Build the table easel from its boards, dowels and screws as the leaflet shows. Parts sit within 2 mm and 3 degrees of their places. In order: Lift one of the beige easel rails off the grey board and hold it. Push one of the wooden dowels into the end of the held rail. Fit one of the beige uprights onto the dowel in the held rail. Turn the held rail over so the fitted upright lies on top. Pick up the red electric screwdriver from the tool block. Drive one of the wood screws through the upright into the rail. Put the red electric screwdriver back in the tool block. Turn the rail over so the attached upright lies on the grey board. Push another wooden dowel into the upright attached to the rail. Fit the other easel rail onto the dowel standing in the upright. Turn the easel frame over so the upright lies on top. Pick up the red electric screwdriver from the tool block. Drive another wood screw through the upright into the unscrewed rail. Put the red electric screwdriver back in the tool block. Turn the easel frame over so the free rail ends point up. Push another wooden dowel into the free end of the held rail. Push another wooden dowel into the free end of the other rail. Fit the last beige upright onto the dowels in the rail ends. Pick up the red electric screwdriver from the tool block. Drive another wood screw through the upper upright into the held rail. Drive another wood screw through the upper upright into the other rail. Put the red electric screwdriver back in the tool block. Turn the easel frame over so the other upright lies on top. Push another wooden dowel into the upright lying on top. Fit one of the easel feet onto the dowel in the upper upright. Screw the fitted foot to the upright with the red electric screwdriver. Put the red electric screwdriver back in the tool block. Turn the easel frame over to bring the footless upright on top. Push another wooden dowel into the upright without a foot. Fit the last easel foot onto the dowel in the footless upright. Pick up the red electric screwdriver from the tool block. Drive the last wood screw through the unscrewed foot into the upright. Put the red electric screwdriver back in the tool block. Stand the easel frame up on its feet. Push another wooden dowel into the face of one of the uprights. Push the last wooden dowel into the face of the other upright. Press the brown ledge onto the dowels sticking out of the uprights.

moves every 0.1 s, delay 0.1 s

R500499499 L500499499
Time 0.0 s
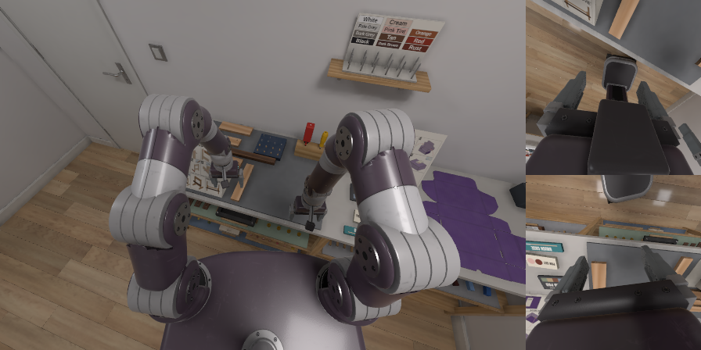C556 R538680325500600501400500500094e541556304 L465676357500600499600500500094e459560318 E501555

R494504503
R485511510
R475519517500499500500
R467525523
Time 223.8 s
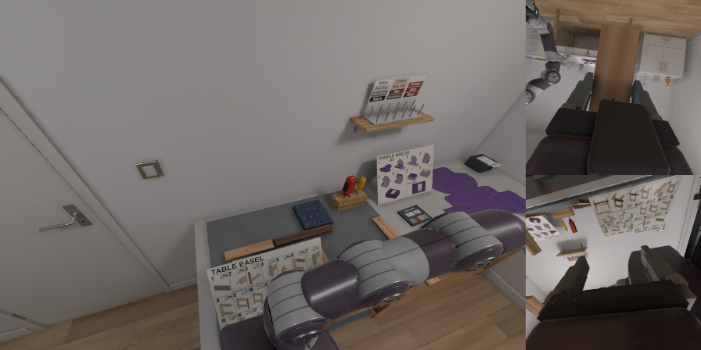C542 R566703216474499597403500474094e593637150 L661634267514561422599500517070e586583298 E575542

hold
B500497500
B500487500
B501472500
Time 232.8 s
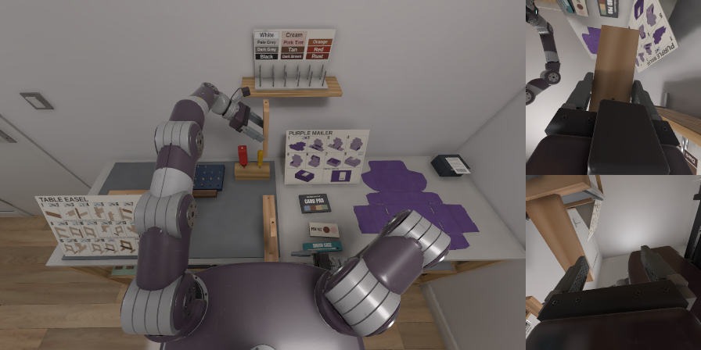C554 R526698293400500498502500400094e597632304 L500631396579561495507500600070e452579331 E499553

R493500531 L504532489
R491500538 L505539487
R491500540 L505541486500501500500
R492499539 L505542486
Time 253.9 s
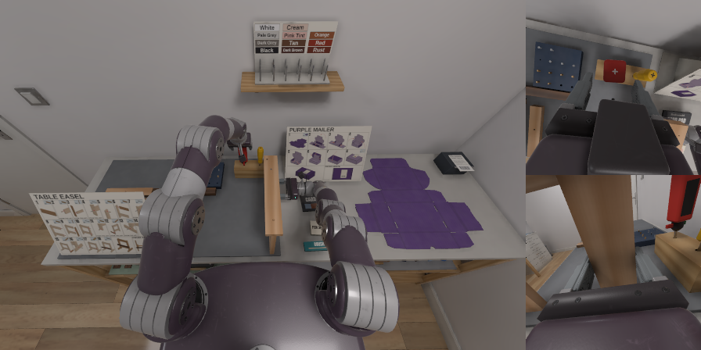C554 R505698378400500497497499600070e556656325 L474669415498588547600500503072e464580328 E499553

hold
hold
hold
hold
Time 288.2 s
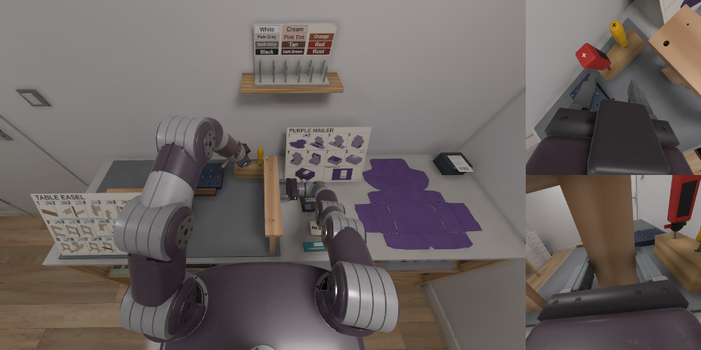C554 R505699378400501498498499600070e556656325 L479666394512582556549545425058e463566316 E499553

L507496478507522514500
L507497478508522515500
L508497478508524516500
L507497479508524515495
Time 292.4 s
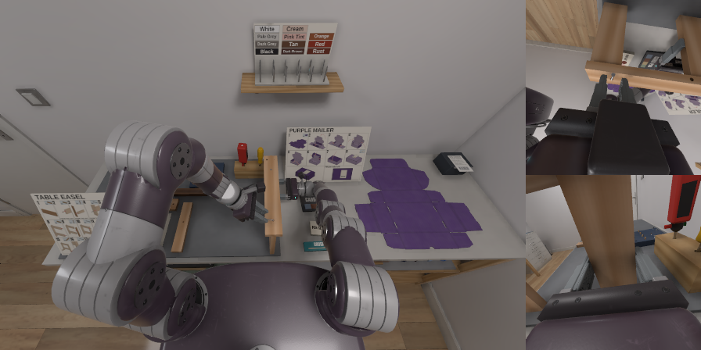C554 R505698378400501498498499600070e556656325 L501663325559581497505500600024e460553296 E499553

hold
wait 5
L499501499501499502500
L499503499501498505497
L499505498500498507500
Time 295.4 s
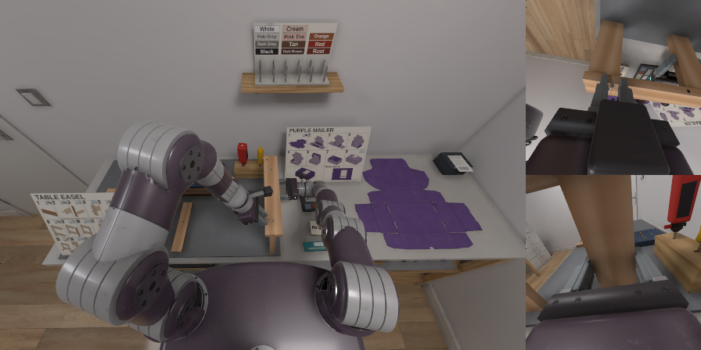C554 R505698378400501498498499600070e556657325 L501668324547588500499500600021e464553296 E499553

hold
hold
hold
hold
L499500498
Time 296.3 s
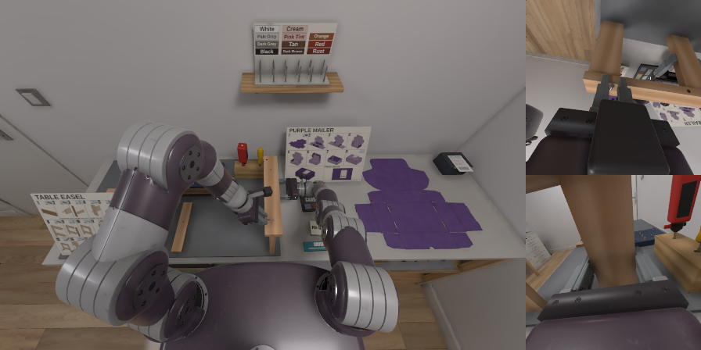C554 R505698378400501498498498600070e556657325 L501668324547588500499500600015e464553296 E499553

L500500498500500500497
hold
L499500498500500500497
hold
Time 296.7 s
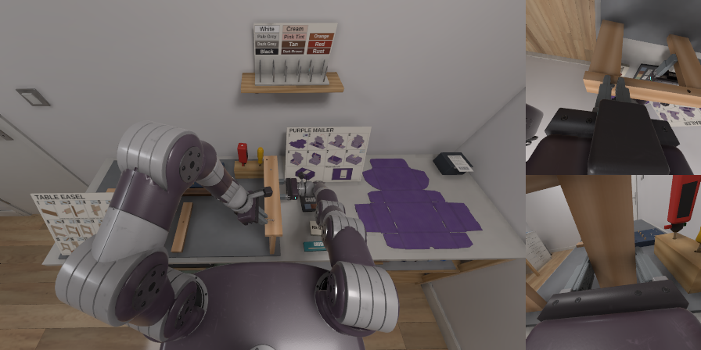C554 R505698378400501498498498600070e556657325 L501668324547588500499500600008e464553296 E499553

L500500499500500500497
hold
hold
hold
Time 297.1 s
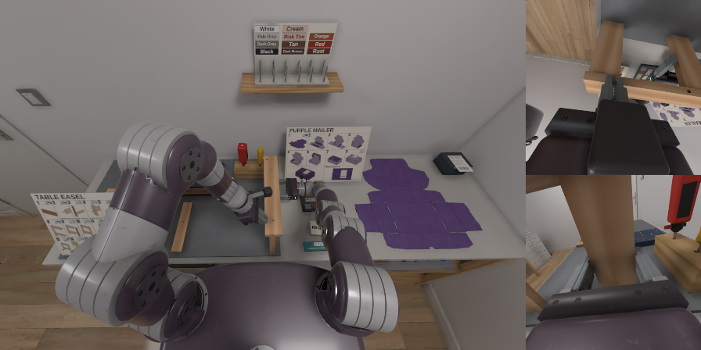C554 R505698378400501498498498600070e556657325 L501668324547588500499500600007e464553296 E499553

L499498499
L499496498
L500494498
L500493499
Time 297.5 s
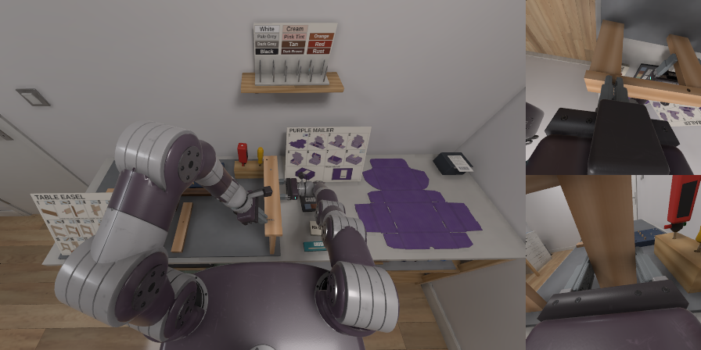C554 R505698378400501498498499600070e556656325 L501667324547588500499500600007e464552295 E499553

L499492499
L499491499
L500492499
L500495498
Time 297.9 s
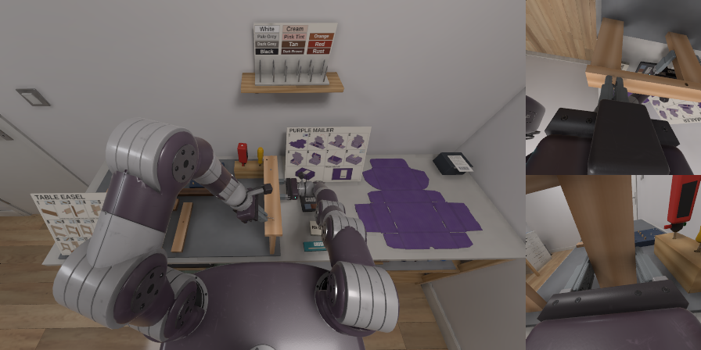C554 R505698378400501498498499600070e556656325 L501663324547588500499500600007e463550294 E499553

L500497498
hold
hold
hold
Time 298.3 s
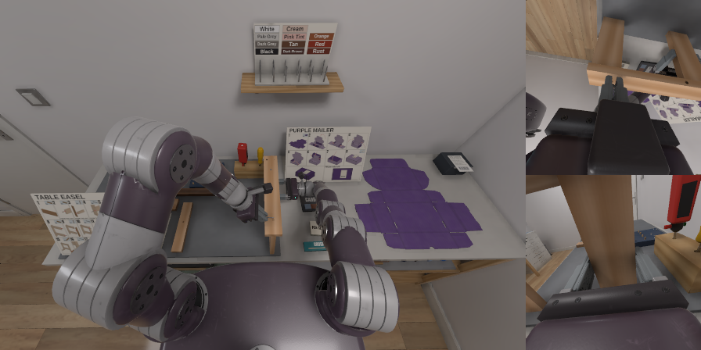C554 R505698378400501498498499600070e556656325 L501663324547588500499500600007e463549293 E499553

hold
L499499499
hold
hold
L500493498498497500500
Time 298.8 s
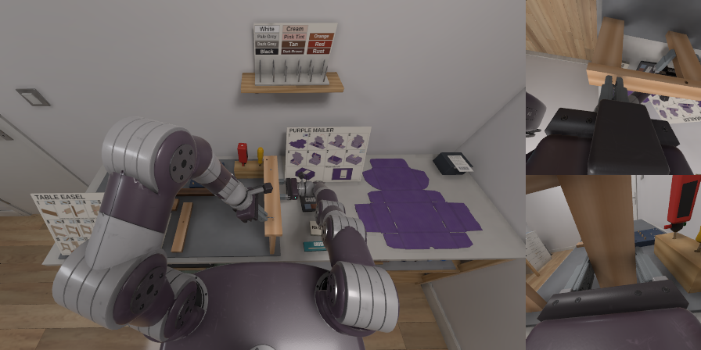C554 R505698378400501498498499600070e556656325 L501663324547588500499500600007e463549293 E499553

L500488498494494500500
L501491497489489500500
L501496498485484501500
L501498497484482501500
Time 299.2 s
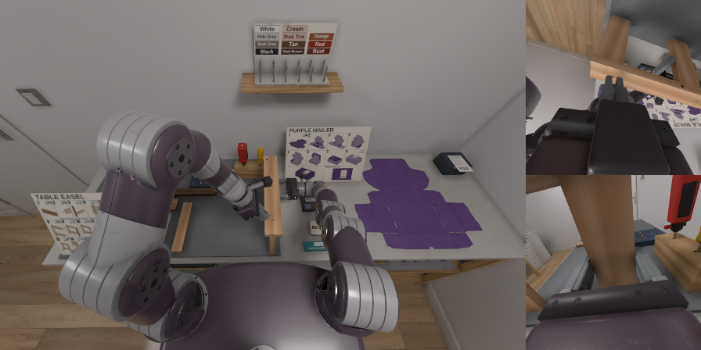C554 R505698378400501498498499600070e556656325 L501659324547588494482516597007e463547295 E499553

L502498497484482500500
L502498497483482500500
L501498497483482500500
L501498497484482500500
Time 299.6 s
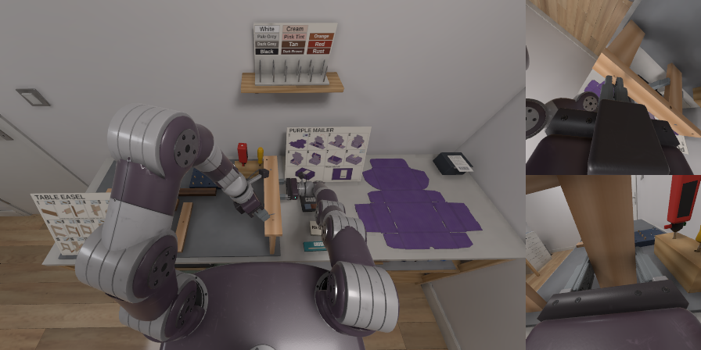C554 R505698378400501498498499600070e556656325 L502659323549586485457539581007e463548299 E499553

L502497497484482500500
L502497498484483500500
L502498498484483500500
L502498498484482501500
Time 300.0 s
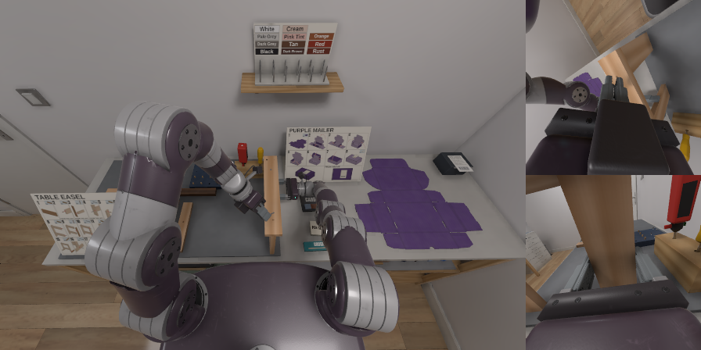C554 R505698378400501498498499600070e556656325 L503658322554581478438557555007e463549303 E499553

L502497498484482501500
L502497497484482500500
L502497498484482500500
L502497498484483500500
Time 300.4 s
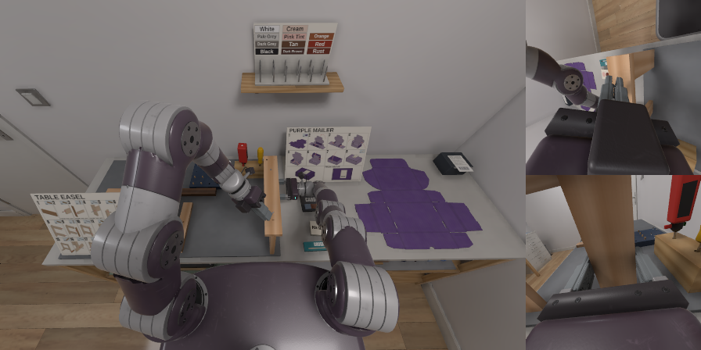C554 R505698378400501498498499600070e556656325 L504657322560575474427565520007e462551306 E499553

L503497498484483500500
L502497498484482500500
L502497498484482500500
L502497498483482500500
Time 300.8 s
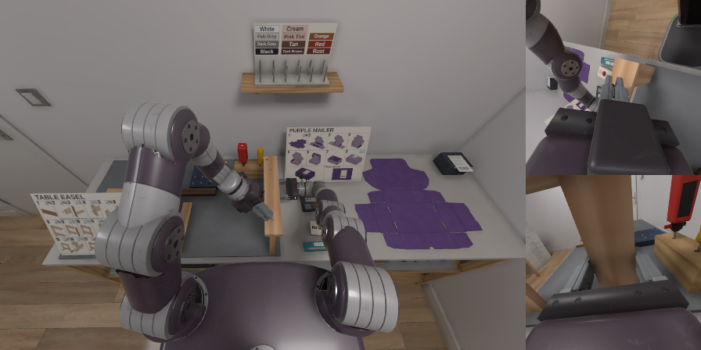C554 R505698378400501498498499600070e556656325 L505656322567570473426566488007e461552308 E499553

L503497499483482500500
L503497500484482501500
L502497499484482501500
L502497499484483500500
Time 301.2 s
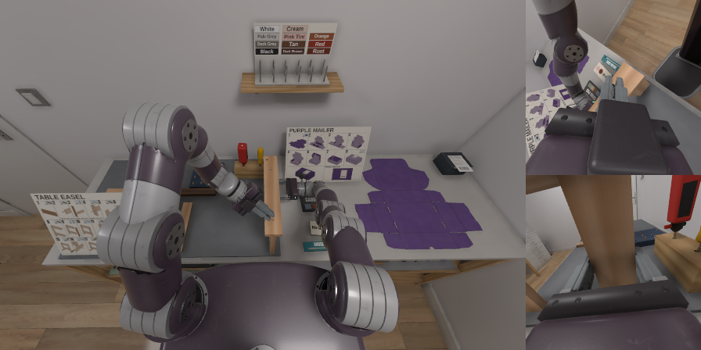C554 R505698378400501498498499600070e556656325 L507655322574563476436556447007e459554310 E499553

L502497499484483500500
L502497500484483500500
L502498500484482500500
L502498499484482500500
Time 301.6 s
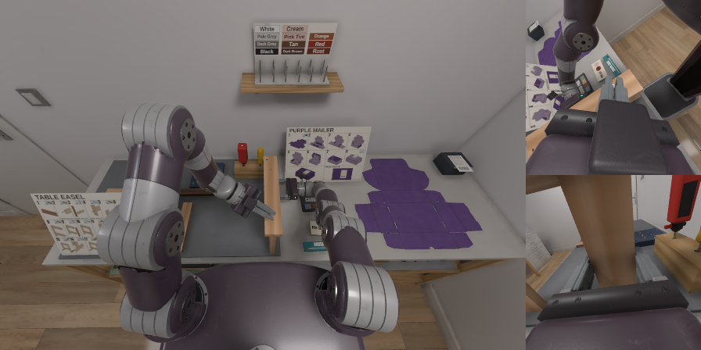C554 R505698378400501498498499600070e556656325 L508654323580557482454539420007e458555311 E499553

L502497499484482500500
L502497500484483501500
L502498500484483501500
L502500500484483500500
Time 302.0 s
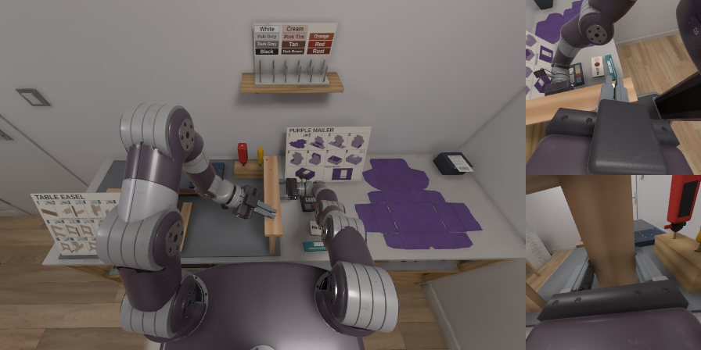C554 R505698378400501498498499600070e556656325 L509653323583555489475519405007e458555311 E499553

L501503500486484500500
L500507500492490500500
L500509499
L500507499500500500500
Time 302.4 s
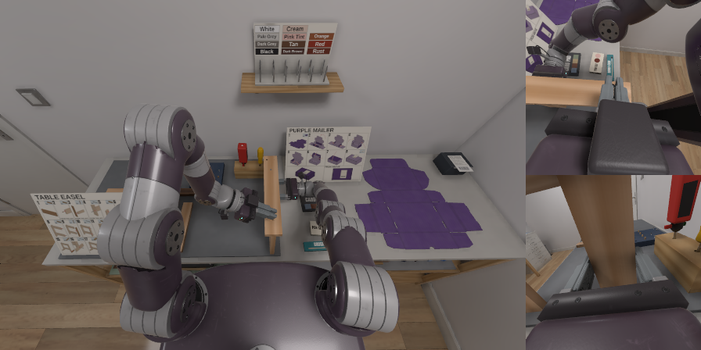C554 R505698378400501498498499600070e556656325 L509656324584553496494502400007e458557313 E499553

L500503498
hold
hold
hold
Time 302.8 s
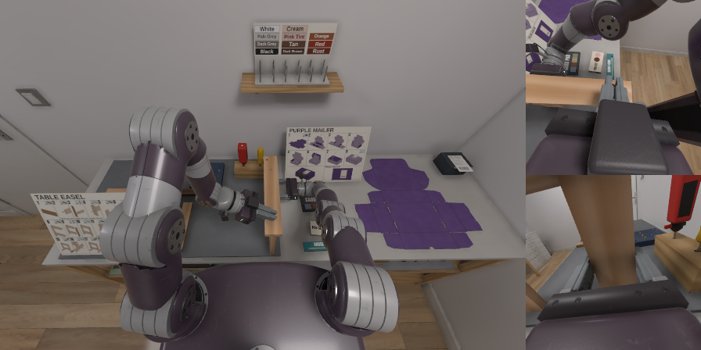C554 R505698378400501498498499600070e556656325 L509657323584554496493502400007e458558313 E499553

hold
hold
hold
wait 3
L499500500
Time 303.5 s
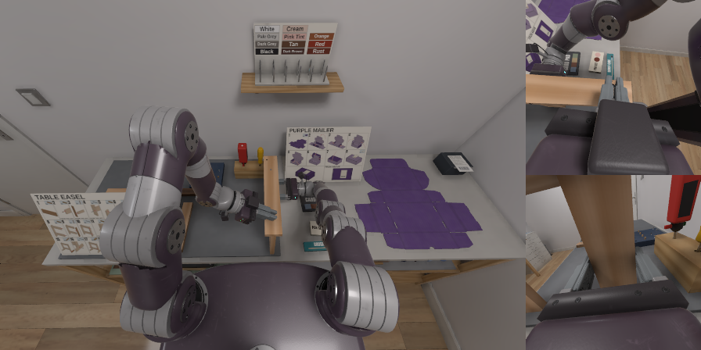C554 R505698378400501498498499600070e556656325 L509657323584554496493502400007e458558313 E499553

L500502500
L500503500
L500502499
L500502499
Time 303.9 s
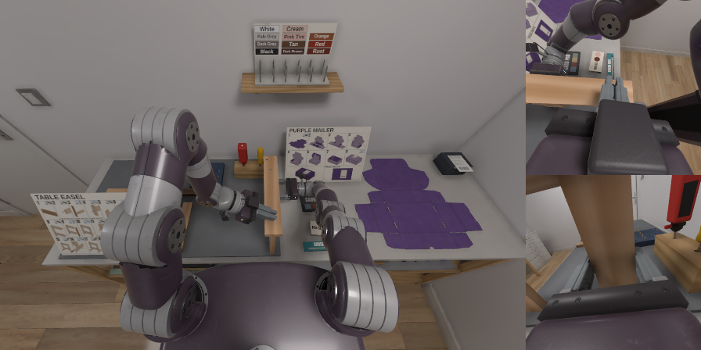C554 R505698378400501498498499600070e556656325 L509658324584554495493502400007e458559314 E499553

L500503499
L500503499
L499502499
L499502498
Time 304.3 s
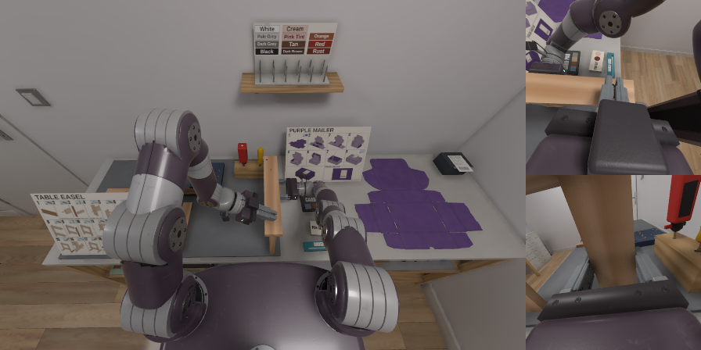C554 R505698378400501498498499600070e556656325 L510660324584554496493502400007e458560315 E499553

L500503498
L500503498
L499502498
L499502499
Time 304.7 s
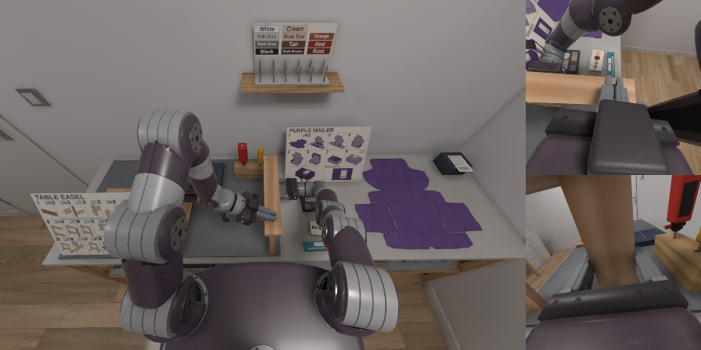C554 R505698378400501498498499600070e556656325 L510661324584554495493502400007e458562316 E499553

L500503499
L500503499
L500503499
L499502499
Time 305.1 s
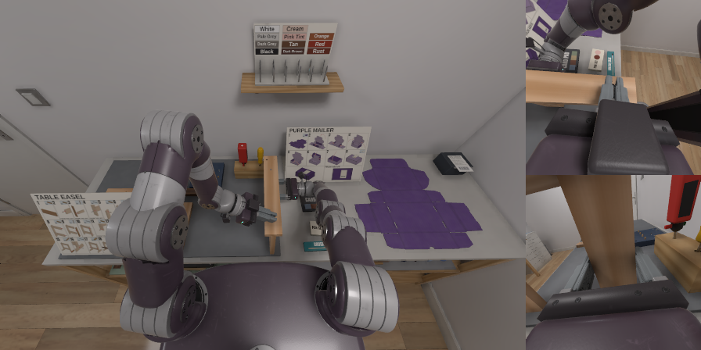C554 R505698378400501498498499600070e556656325 L510663324584554495493502400007e459563317 E499553

hold
hold
hold
hold
hold
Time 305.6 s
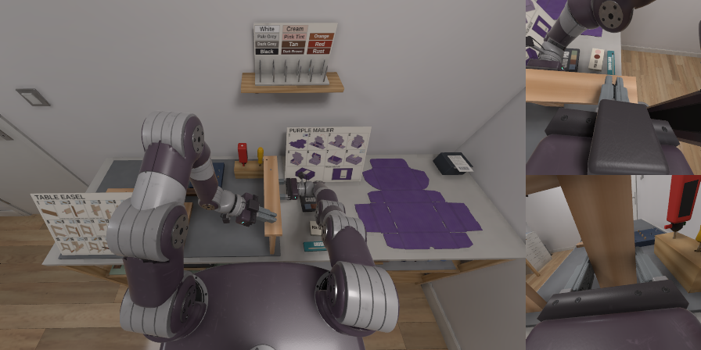C554 R505698378400501498498499600070e556656325 L509663324584554496493502400007e459563317 E499553

hold
hold
L500499498500500500515
hold
hold
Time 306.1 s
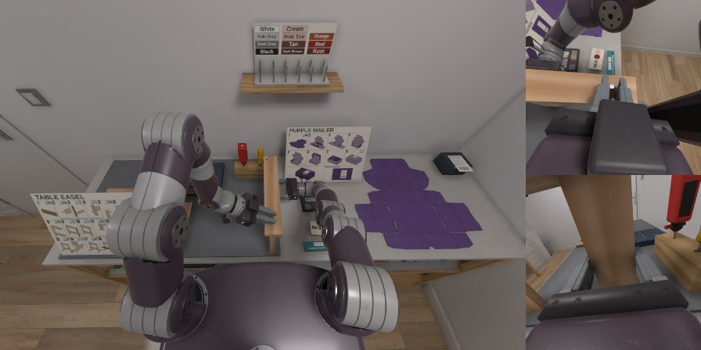C554 R505698378400501498498499600070e556656325 L510663324584554496493502400022e459563317 E499553

hold
hold
hold
hold
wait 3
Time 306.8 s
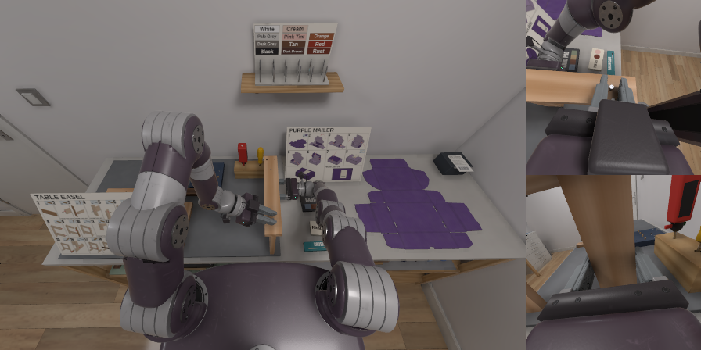C554 R505698378400501498498499600070e556656325 L510663324584554495493502400022e459563317 E499553

hold
hold
hold
L497493499
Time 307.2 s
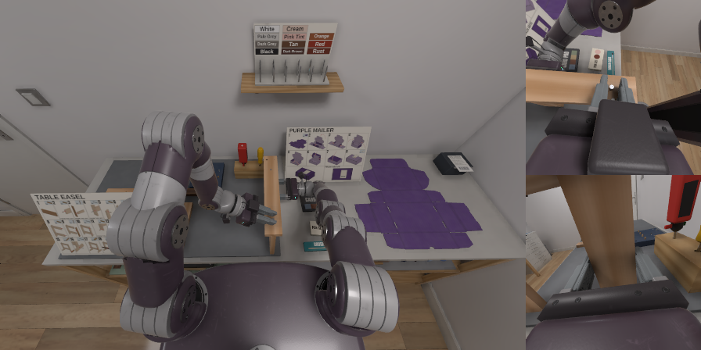C554 R505698378400501498498499600070e556656325 L510663324584554495493502400022e459563317 E499553

L494485499
L488476499
L483469500500499500500
R499497498 L479466505500497501500
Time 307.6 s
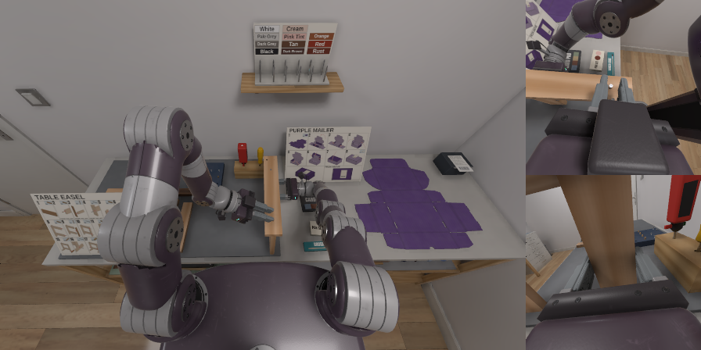C554 R505698378400501498498499600070e556656325 L505654324584554496494502400022e454555310 E499553

L477469512501493501506
L482485525502484503500
L489502536503476505505
L491511542504474507500
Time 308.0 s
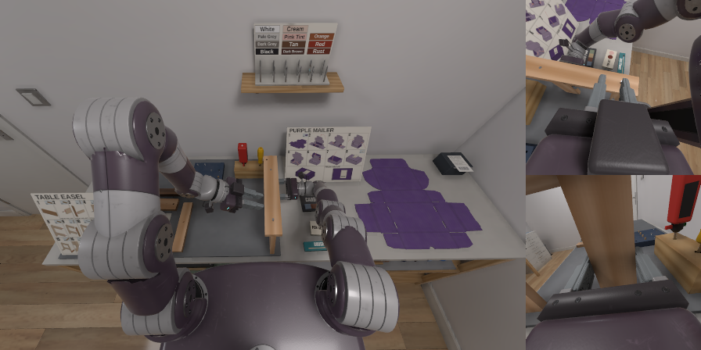C554 R505698378400501497497499600070e556656325 L497647335580558517517505402033e451548303 E499553

L488514544504473508505
L486514546503472509500
L485513547503473510506
L485513548502473510500
